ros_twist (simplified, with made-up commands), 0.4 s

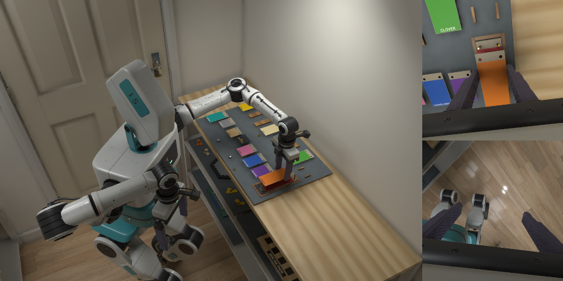R 297 -225 249, 0 0 -100, 0 -100 0, 128. L 526 306 72, 0 0 -100, 74 -67 0, 57. Base. Camera 726 -838 1308, -31 67 -68, 92 39 -3

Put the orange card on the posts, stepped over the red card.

right_twist: {linear: {x: 0.000, y: 0.000, z: 0.000}, angular: {x: 0.00, y: 0.00, z: 0.00}}
right_gripper: {position: 0.128}
left_twist: {linear: {x: 0.028, y: 0.033, z: -0.014}, angular: {x: 0.00, y: 0.00, z: 0.00}}
left_gripper: {position: 0.051}
cmd_vel: {linear: {x: 0.000, y: 0.000}, angular: {z: 0.000}}
